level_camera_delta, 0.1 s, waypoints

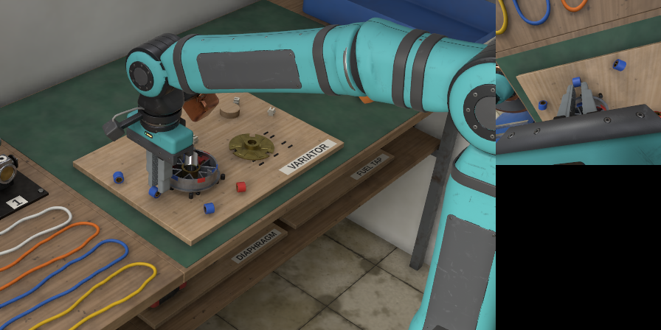R -89 849 1120, 0 100 0, -75 0 66, 13. Camera 893, 4 58 81, 100 -7 0

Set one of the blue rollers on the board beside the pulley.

R500505500500499500487
